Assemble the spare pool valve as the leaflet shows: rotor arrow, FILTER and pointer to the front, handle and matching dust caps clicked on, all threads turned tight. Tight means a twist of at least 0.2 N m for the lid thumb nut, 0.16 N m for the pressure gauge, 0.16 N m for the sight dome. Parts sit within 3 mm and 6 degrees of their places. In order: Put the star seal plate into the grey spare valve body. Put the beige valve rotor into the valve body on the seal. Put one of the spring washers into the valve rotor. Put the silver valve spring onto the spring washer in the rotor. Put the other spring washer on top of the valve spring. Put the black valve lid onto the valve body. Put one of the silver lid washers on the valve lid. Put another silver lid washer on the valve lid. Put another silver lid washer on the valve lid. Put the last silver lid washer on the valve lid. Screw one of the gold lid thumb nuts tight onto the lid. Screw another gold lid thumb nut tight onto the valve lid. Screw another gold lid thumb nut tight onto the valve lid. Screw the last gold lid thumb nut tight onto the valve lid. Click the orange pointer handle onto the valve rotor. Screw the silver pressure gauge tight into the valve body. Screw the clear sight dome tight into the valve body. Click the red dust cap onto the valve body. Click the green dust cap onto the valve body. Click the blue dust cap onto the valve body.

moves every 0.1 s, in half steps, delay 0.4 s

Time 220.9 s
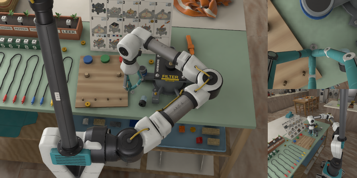C555 R489837488501600498550498413000t500493699i504502699m493504699e563772443

Ri492495497
R497510496t500505498i494496498m505497498
R495530496t500497499i502500499m499501499
R496548494t500489500i510505500m492504500
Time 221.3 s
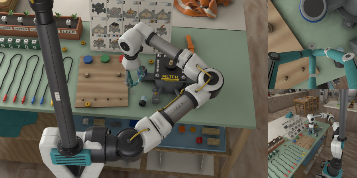C555 R490833489501600498550498413000t500495700i504503700m494504700e564771443

R496554494t500487500i512506500m490506500
R496544494
hold
hold
hold
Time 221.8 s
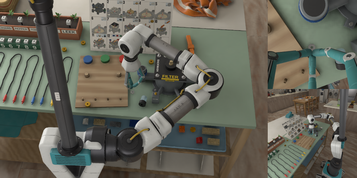C555 R490840488501600498550498413016t500485700i512507700m488507700e564774443

hold
R498502499
R498506499
R498510499
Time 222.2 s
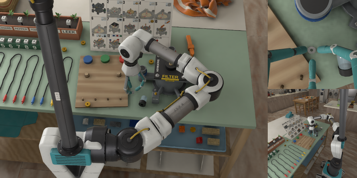C555 R489843488501600498550498413025t500481700i516509700m484510700e564775443

R498512499
R499512497
R499512497
R499512497
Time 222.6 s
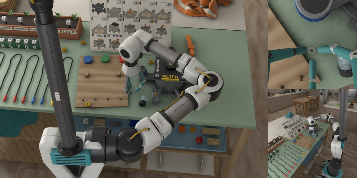C555 R489844488501600498550498413025t500481700i516509700m484510700e564776443

R498512499
R498510499
hold
R498498499
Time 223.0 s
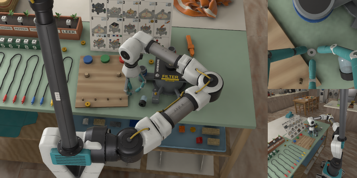C555 R490847488501600498550498413025t500481700i516509700m484510700e564777443

hold
Ri501500500
hold
hold
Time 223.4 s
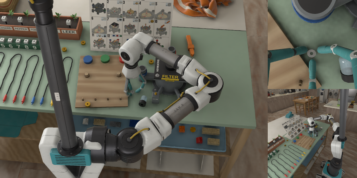C555 R490847488501600498550498413025t500481699i516509700m484510700e564777443

hold
Rt500505500i495497500m504497500
hold
Rt500505500m504497500
Rt500505500i495497500m505497500
Rt500505500
Rt500505500i495497500m505498500
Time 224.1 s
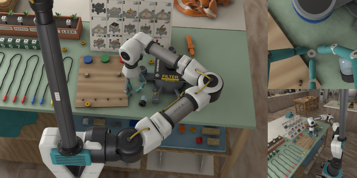C555 R490847488501600498550498413020t500484700i514508700m486508700e564777443

Rt500505500i495497500m505497500
Rt500505500i495497500m505497500
Rt500502499i497498499m503498499
Rt500505498i494496497m507496497
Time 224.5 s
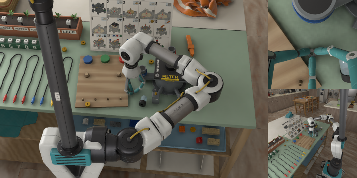C555 R490847488501600498550498413007t500491699i509505700m491505700e564777443

R499496497
R499482497t500505498
R499474497
R496476498
R496486498
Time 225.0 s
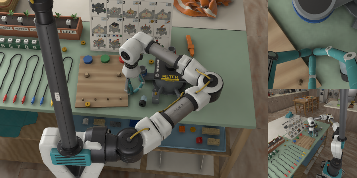C555 R490847488501600498550498413006t500491700i508504700m491505700e564777443

hold
hold
hold
R499482497
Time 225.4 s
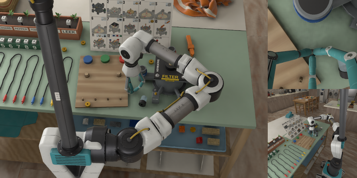C555 R490844488501600498550498413006t500491700i508504700m491505700e564776443

R501466498
R505446503
R511432505
R524422510
R539414517
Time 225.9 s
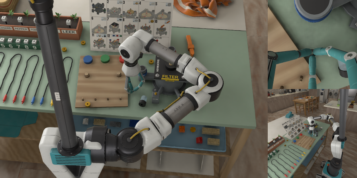C555 R490843488501600498550498413006t500491700i508504700m491505700e564775443

R558408524
R570408530e513470473
R581412535
R588418538
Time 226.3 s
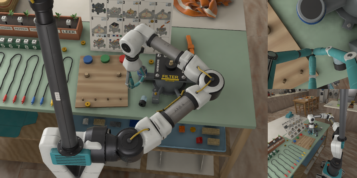C555 R492832489501600498550498413006t500491700i508504700m491505700e565772441

R593426541503500499500
R597434543
R599440544e509476478
R602448545e503474484
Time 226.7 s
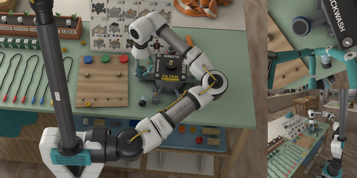C555 R506816495500600498550498413006t500491700i508504700m491505700e567767437

R602456545e500478491
R602462545e500478491
R599476544e497480492
R593490541e497484496
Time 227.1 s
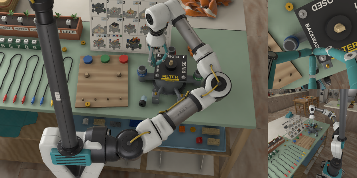C555 R520807502500600499550499413006t500491700i508504700m491505700e568764434

R580504537e499496502
R567514531e498504504
R553524524503500499500
R539532517
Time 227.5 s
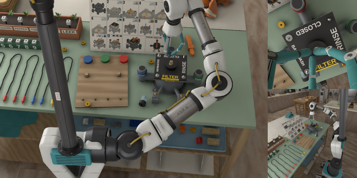C555 R537802510500600499550499413006t500491700i508504700m491505700e568760433

R524536510
R512536503
R504530500
R501524498
